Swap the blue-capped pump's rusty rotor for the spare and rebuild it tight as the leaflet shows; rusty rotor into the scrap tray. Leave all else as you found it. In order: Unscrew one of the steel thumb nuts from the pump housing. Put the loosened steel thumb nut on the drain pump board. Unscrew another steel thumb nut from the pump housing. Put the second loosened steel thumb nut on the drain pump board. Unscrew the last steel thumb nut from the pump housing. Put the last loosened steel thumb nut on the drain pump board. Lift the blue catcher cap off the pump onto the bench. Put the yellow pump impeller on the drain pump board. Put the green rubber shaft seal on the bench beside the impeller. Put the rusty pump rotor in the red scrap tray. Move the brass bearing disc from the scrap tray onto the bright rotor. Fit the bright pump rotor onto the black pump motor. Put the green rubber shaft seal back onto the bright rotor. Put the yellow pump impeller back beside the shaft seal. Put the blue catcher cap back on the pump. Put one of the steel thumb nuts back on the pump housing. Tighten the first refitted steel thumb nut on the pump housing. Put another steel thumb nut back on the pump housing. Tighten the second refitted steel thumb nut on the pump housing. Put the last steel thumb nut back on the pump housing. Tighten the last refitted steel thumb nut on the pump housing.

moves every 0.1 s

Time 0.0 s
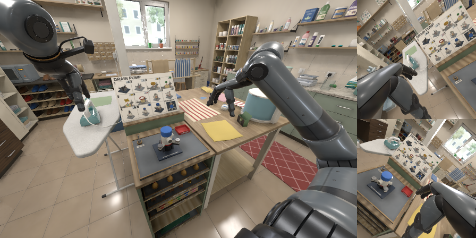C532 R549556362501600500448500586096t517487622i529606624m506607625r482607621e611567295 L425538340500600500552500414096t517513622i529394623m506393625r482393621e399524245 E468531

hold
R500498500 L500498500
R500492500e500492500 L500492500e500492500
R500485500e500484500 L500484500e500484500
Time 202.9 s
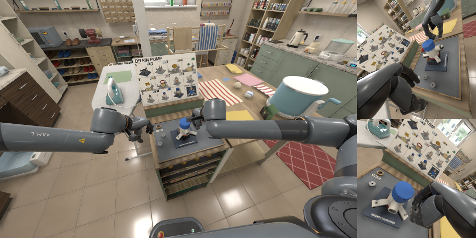C546 R528617351500600500487500599017t517530623i525564624m506563624r486543557e614556288 L465614333500600500454500411042t517483623i526424624m506424624r487460567e389522264 E494546

R500506500
R499512500500499500500
R498516500
R499514500
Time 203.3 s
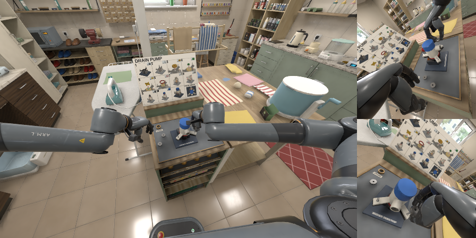C546 R528622351500600500486500599017t517530623i525564624m506563624r486543557e613559289 L465614333500600500454500411042t517483623i526424624m506424624r487460567e389522264 E494546

R500509500
hold
hold
hold
R500501499
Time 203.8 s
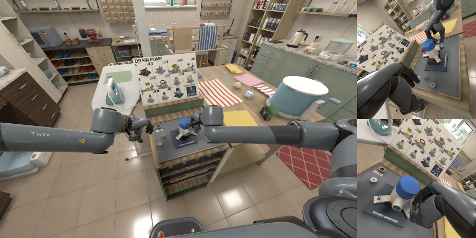C546 R528624351500600500486500599017t517530623i525564624m506563624r486543557e613560289 L465614333500600500454500411042t517483623i526424624m506424624r487460567e389522264 E494546

R500503499
R500504499
R500504500
R500504500
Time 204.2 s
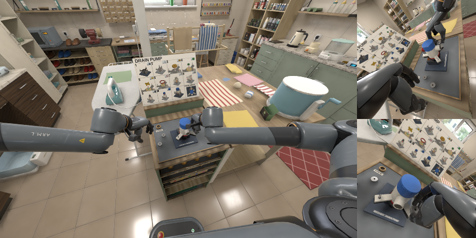C546 R528626351500600500486500599017t517530623i525564624m506563624r486543557e613561289 L465614333500600500454500411042t517483623i526424624m506424624r487460567e389522264 E494546

R500504500t502508498
hold
hold
hold
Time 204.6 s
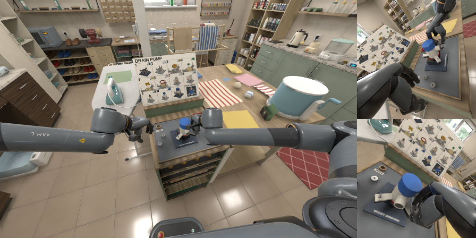C546 R528627351500600500486500599017t517530623i525564624m506563624r486543557e613562289 L465614333500600500454500411042t517483623i526424624m506424624r487460567e389522264 E494546

R500502500
R500504500
R499505500
R499504500500502500500
